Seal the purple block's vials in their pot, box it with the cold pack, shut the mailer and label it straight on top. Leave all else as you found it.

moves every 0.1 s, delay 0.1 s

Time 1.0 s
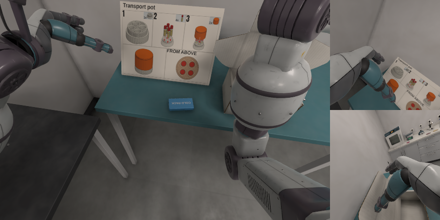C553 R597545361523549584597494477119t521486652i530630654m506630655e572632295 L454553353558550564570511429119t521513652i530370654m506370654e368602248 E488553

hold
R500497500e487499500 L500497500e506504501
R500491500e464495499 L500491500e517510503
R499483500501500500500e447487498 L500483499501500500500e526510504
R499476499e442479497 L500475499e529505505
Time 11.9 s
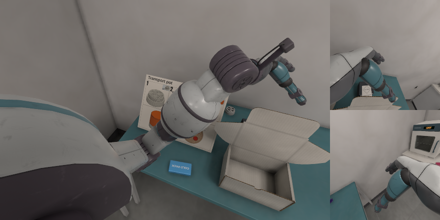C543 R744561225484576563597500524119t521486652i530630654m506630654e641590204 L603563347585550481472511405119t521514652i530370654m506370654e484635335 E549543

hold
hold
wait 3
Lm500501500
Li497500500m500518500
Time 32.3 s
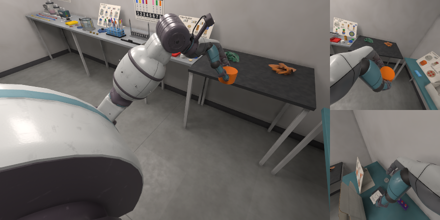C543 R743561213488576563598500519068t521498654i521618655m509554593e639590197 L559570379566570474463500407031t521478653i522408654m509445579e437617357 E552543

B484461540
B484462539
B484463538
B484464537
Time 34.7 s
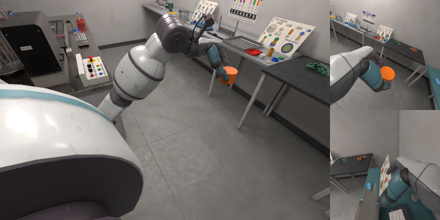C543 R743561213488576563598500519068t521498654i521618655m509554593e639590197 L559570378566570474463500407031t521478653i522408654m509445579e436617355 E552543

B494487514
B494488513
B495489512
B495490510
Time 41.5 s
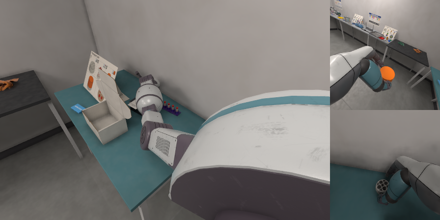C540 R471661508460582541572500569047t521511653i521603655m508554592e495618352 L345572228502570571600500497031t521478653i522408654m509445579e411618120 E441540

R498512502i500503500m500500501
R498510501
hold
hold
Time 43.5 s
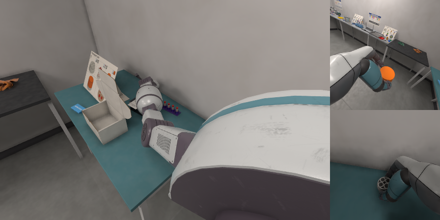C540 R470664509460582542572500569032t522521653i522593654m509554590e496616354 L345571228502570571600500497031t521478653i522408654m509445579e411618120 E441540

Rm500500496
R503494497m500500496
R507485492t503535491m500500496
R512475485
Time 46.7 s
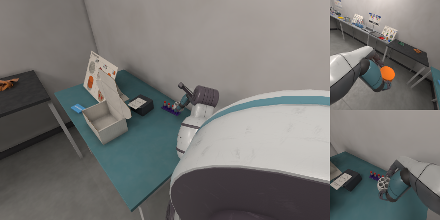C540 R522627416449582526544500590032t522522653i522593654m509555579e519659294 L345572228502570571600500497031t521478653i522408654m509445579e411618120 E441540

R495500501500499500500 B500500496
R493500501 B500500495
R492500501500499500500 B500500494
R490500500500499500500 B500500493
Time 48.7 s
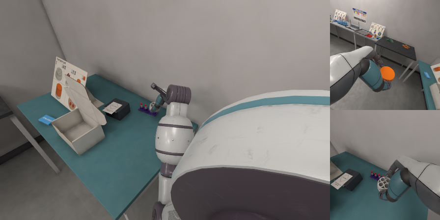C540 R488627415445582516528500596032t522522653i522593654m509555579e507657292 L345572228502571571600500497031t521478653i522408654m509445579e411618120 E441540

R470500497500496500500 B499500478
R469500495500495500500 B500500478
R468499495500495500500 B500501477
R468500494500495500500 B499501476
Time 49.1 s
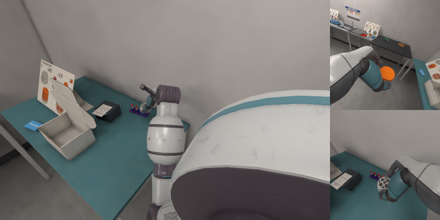C540 R476628413444582513522500598032t522522653i522593654m509555579e503656291 L345571228502571571600500497031t521478653i522408654m509445579e411618120 E441540

R467500493500495501500 B499500475
R467500492500495501500 B499500475
R467500492500495500500 B499500475
R466500492500495500500 B499501474
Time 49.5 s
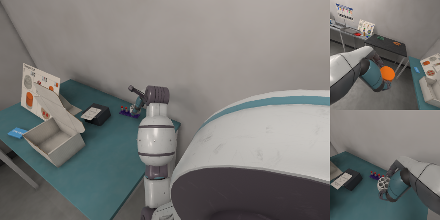C540 R462628410443582509515500599032t522522653i522593654m509555579e498655289 L345571228502571571600500497031t521478653i522408654m509445579e411618119 E441540

R465500491500495500500 B500501474
R465500490500495501500 B500501474
R465500489500494500500 B499500474
R466500488500494500500 B499500473
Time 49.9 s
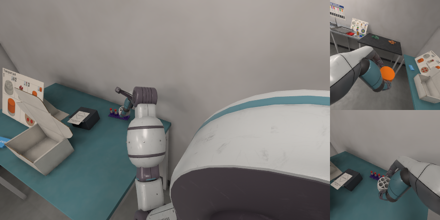C540 R448628406443582505508500600032t522522653i522593654m509555579e494653287 L345572228502571571600500497031t521478653i522408654m509445579e412618119 E441540

R467500488500495500500 B499500473
R466500487500495501500 B499500473
R465500486500494501500 B499500473
R466499485500494500500 B499501473
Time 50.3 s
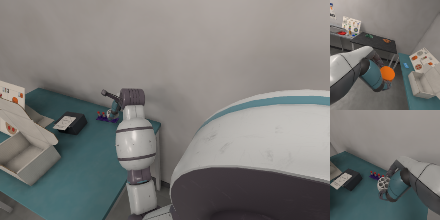C540 R434628400442582500501500600032t522522653i522593654m509555579e489652284 L345572228502571571600500497031t521478653i522408654m509445579e411618119 E441540

R466500485500495500500 B499501473
R467500484500495500500 B499500473
R468500484500495501500 B500500473
R468500484500494501500 B500500473
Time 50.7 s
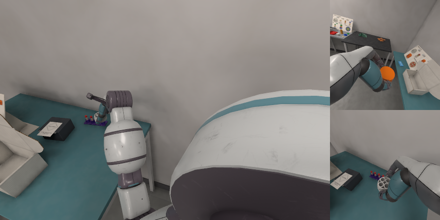C540 R421627394443582496493500600032t522522653i522593654m509555579e485650281 L345572228502571571600500497031t521478653i522408654m509445579e412618119 E441540

R468501483500494500500 B499501473
R468500482500495500500 B499501473
R470499482500495500500 B499501474
R470499481500495500500 B499500475
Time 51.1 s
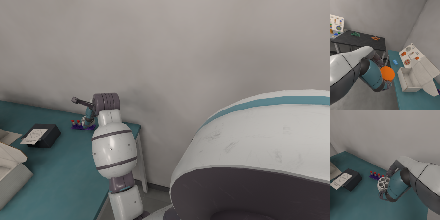C540 R408628387443582492486500599032t522522653i522593654m509555579e482649278 L345572228502571571600500497031t521478653i522408654m509445579e412618119 E441540

R471500482500495500500 B499500475
R472500482500495501500 B500500475
R474500482500495501500 B500500475
R474500480500495500500 B499500476
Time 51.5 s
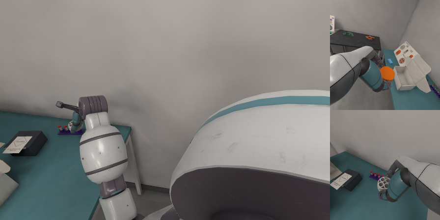C540 R395628378444582487478500597032t522522653i522593654m509555579e478647275 L345572228502571571600500497031t521478653i522408654m509445579e411618120 E441540

R475500481500495500500 B499501477
R475499481500495500500 B499501478
R477499481500496500500 B499500478
R477500481500496500500 B499500478
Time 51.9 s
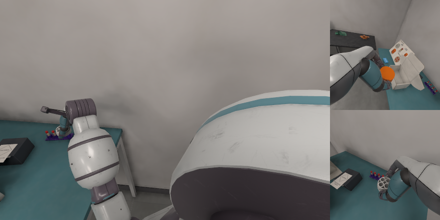C540 R386627371445582484472500596032t522522653i522593654m509555579e476646272 L345571228502571571600500497031t521478653i522408654m509445579e411618120 E441540

R479501482500496501500 B500500479
R480500483500496501500 B500501480
R480499482500496500500 B500500481
R481500483500496500500 B499500482
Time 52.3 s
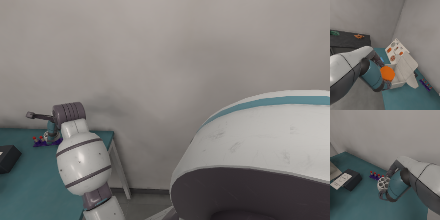C540 R378627364446582481467500594032t522522653i522593654m509555579e474644269 L345571228502571571600500497031t521478653i522408654m509445579e411618119 E441540

R483500483500496500500 B499500482
R485500485499497500500 B499501483
R485499485500497500500 B500500484
R485500486500497500500 B500500485
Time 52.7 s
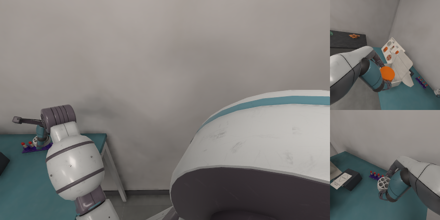C540 R370627356447582478462500592032t522522653i522593654m509555579e471642267 L345571228502571571600500497031t521478653i522408654m509445579e410618120 E441540

R486501487500497500500 B500500486
R488500488 B500501487
R489499488500498500500 B500500488
R490499488500498500500 B499500489
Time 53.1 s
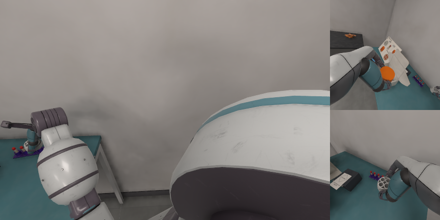C540 R365628351448582476459500591032t522522653i522593654m509555579e470642265 L345571228502571571600500497031t521478653i522408654m509445579e411618120 E441540

R491500490500497500500 B499500490
R493500491 B500500491
R493500492 B500500492
R493500493500499500500 B500500493
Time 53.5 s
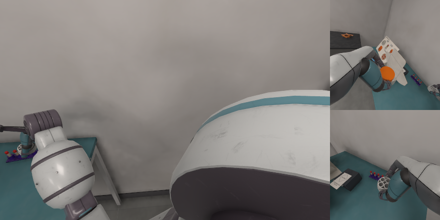C540 R362627347449582475456500590032t522522653i522593654m509555579e469641264 L345571228502571571600500497031t521478653i522408654m509445579e411618120 E441540

R495500494 B500500494
R497499495500499501500 B500500496
R497499497 B500500497
R498500498500499500500 B500500498
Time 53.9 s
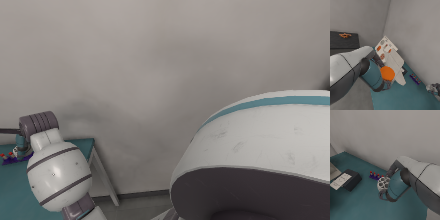C540 R360628345448582474455500589032t522522653i522593654m509555579e469641263 L345572228502571571600500497031t521478653i522408654m509445579e411618120 E441540

hold
hold
R500500499
hold
hold
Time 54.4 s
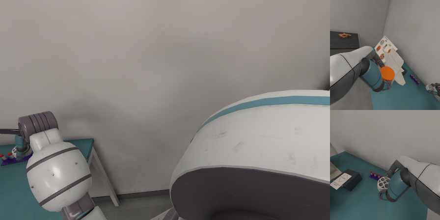C540 R360628345449582474455500589032t522522653i522593654m509555579e469641263 L345572228502570571600500497031t521478653i522408654m509445579e411618120 E441540

hold
E508501
E528504
E559508
E594513
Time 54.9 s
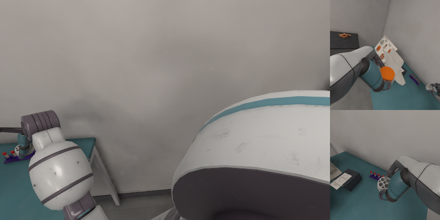C540 R363627348448582475457500590032t522522653i522593654m509555579e470640263 L345571232504570571600500495031t521478653i522408654m509445579e408618123 E443540

E624517
E644519
E652520
E648519
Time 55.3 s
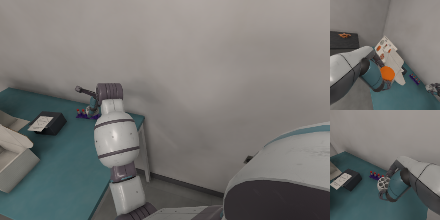C543 R427626398443582500499500600032t522522653i522593654m509555579e488639275 L361570300533570563588500453031t521478653i522408654m509445579e372617174 E468543

E631517
E603514
E566509
hold
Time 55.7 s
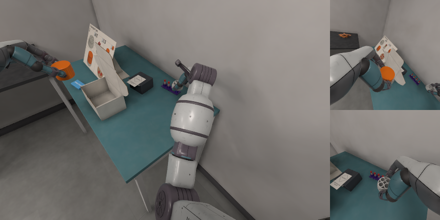C547 R530625413451582531553500585032t522522653i522593654m509555579e515638278 L422569367562570535549500413031t521478653i522408654m509445579e363615255 E501547

hold
hold
hold
hold
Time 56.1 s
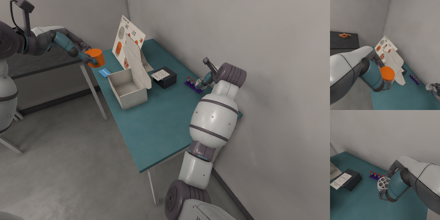C548 R552624409455582536563500578032t522522653i522593654m509555579e521637276 L439568376566570527538500408031t521478653i522408654m509445579e367615271 E507548

hold
R495508492500501500500e510511487 L504511499
R490518482e523524471 L508525498
R485531469500502500500e536535453 L514542497
R480536462500503500500e546537443 L518551496
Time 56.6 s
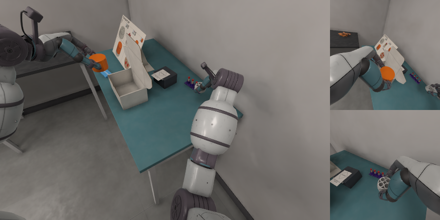C548 R549629405456582536564500577032t522522653i522593654m509555579e525642271 L441575375566571527538500408031t521478653i522408654m509445579e369618269 E507548

R475542457500503501500e554535436 L521559495500501500500
R474545455500502501500e558528437 L522563495
R476543458500502501500e557520444 L522564496
R479538464e554512455 L522564496
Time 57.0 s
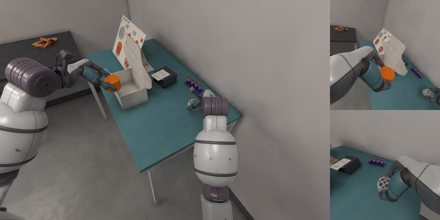C548 R539645388459582539567499574032t522522653i522593654m509555579e545655247 L449599374566571526537500407031t521478653i522408654m509445579e376629257 E507548

R486535475e551505470 L522564496500501500500
R493532487500500501500e548500483 L521564496
R498525496e537498493 L521565497
R500517499e524498498 L521565496
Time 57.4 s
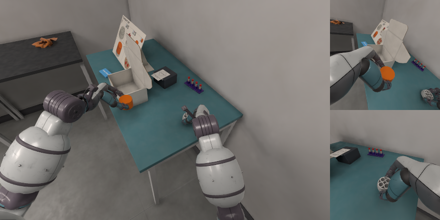C548 R534659380459582540569499573032t522522653i522593654m509555579e565658234 L458625372566571525536500407031t521478653i522408654m509445579e385639243 E507548

R500508499e512498500 L521562496
L518558496500500500500
L512548497
L506538499
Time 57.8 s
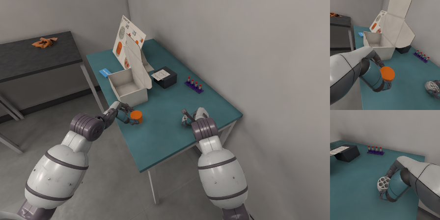C548 R534662379458582540568499573032t522522653i522593654m509555579e571658233 L466649371566571525536500407031t521478653i522408654m509445579e394646232 E507548

L502525500
L501516500
L500507500
hold
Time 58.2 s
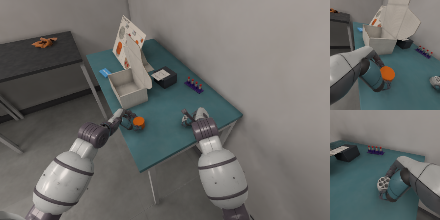C548 R534662379458582540568500573032t522522653i522593654m509555579e571658233 L467659371566571525536500407031t521478653i522408654m509445579e398648228 E507548

hold
L500502500
L500503500
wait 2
R500500501t500518497i502482497e506499503 L500501501t501482497i502518497
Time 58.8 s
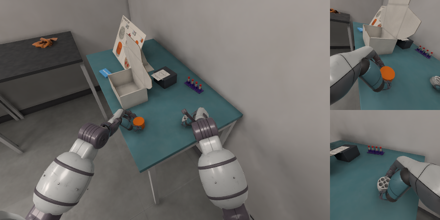C548 R534662379458582540568500573032t522522653i522593654m509555579e571658233 L467659371566570525536500407031t522478653i522408654m509445579e398648228 E507548

R500499501t499500500i500499500e511498505 L500499501t499500500i500501500
Rt500499500i500501500e509498504 Lt500501500i500499500
R500499501
Rt501500500 Lt501500500i500499500
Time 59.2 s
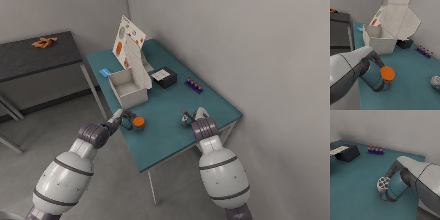C548 R534661379458582539568500573035t522520653i521595655m509555579e574657234 L467659371566571525536500407035t521480653i521406655m509445579e397648228 E507548

Ri500501500 Lt500500499
Rt500496500i500504500m500500501 Lt500504500i500496500m500500501
Rt499492500i500509500m500499506 Lt500508500i500491500m500501507
Rt499490500i500511500m500500507 Lt500510500i500489500m500502509
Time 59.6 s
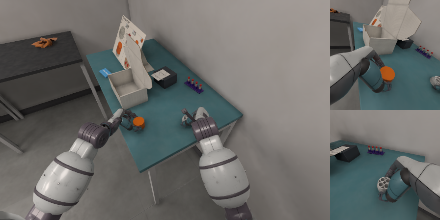C548 R534661379458582539568500573041t522516653i521600655m509555581e574657234 L467659371566571525536500407041t522484653i521401655m509445581e398648228 E507548

Rt499491500i500509500m500500507 Lt500509500i500489500m500501509
Rt500495500i500504500m500500507 Lt500509500i500490500m500499507
R501498499m500499506 L499498499t500509500i500490500
R504489497m500500505e513497504 L494489498t500509500i500491500m500499503
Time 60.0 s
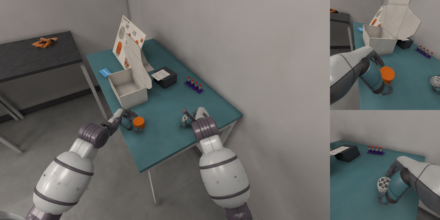C548 R534661379458582539568500573053t521508653i521608655m509554589e574657234 L467659371566571525536500407057t522494653i521388655m509446591e398648228 E507548

R507478494e518496506 L490479496i500495500
R511469496e516495510 L492471495501500499500
R513468501e511495514 L501472495501500498500
R516472518e510492526 L520483499501500497500
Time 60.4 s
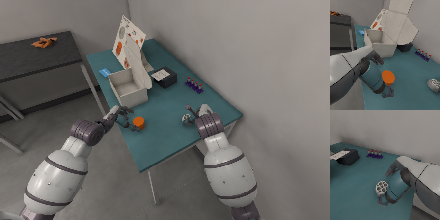C548 R537652378458582540568500573053t521507653i521608655m509555593e579656236 L464650369567570526536500407068t522502653i521382655m509445593e394646228 E507548

R518481534499499500500 L539497503501500495500
R520488550 L556507506502500493500
R523488559500498500500 L564508507503500492500
R523487562e508479552 L569508506504500492500
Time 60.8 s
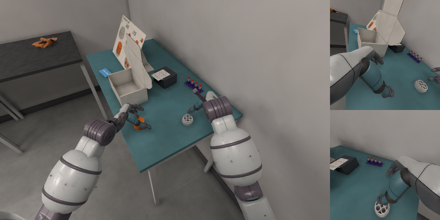C548 R545644393458582538568500574053t521507653i521608655m509555593e583652249 L481648370572564527536499407068t522502653i521382655m509445593e405651230 E507548

R523486561500499500500e509476551 L568507506504499492500e556516503
R522487558500499500500 L565508505503499492500e540510507
R520488553501499500500 L558506505503499493500e525505512
R516492541 L544506504502499495500e511501512
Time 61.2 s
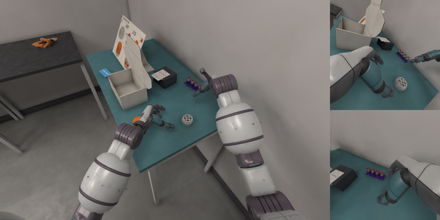C548 R553639417457582537566501575053t521507653i521608655m509555593e585642271 L508650373578554531537500407068t522502653i521382655m509445593e426657232 E507548

R510495528501500500500 L530504503502500496500e503500511
R505496514 L515501501501500497500e498499507
hold
hold
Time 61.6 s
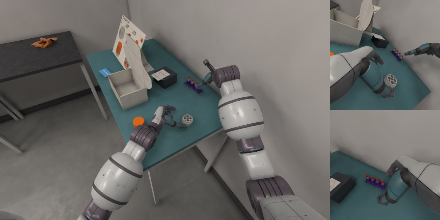C548 R557637427456582537565501576053t521507653i521608655m509555593e586636280 L519651374581550532537500407068t522502653i521382655m509445593e429658237 E507548

hold
L500501500
hold
hold
L508506502t500496500i500503500e499499506
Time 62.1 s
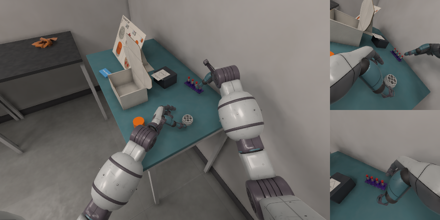C548 R557637427457582537565500576053t521507653i521608655m509555593e586636280 L519651374581550532537500407068t522502653i521382655m509445593e429658237 E507548

L516513505t500492500i500507500e499499512
L521518508t500490500i500509500e507500512
L521520508t499495500i500504500e508500511
L518518507t499495500i500504500e503499512
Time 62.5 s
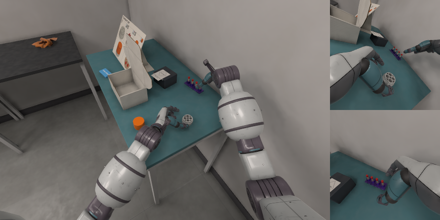C548 R557637427457582537565500576053t521507653i521608655m509555593e586636280 L526657377581550532537499407056t522494653i521390655m509445593e430657241 E507548

L514517504i500503500e502499509
L508514502t501486500i501514500m500500497e504501503
L505510501t500499500i500501500m500501500e505501500
L501506501i500498500m500500501
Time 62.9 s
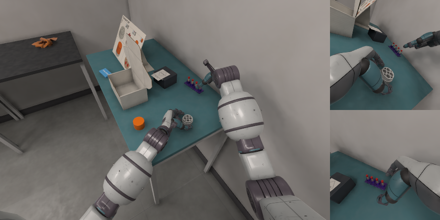C548 R557637427457582537565500576053t521507653i521608655m509555593e586636280 L531662378581550532537500407047t521488653i522396655m509445592e431657244 E507548

Lt499506500
Lt499505500i499496500
hold
Li498496499
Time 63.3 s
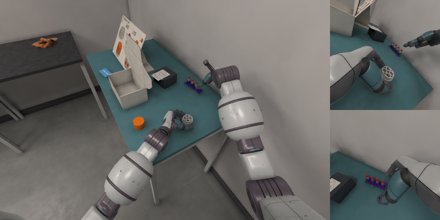C548 R557637427457582538565500576053t521507653i521608655m509555593e586636280 L531663379581549532537500407048t523489653i523396655m509445593e431657244 E507548

R502502504t500504500i500497500 L500501501t499496500i499502500
R506507509t500507500i500493500 L500499501t499495500i499504500
R510512515t500510500i500490500 Li499505500
R512516519t500511500i500489500 L500499500t499496500
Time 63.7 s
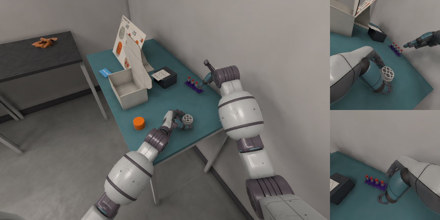C548 R559638429457582537565500576046t522512653i521603655m509555593e586636281 L531663379581550532537500407046t522487653i522397655m509445593e432657244 E507548

R512516519t500510500i501489500 L500499500t499496500i499504500
R510513515t500510500i501489500 Lt500496500i500505500
R507507509t500509500i501495500 Lt500496500i500505500
R503503504t500502500i500495500 Lt500496500i500505500
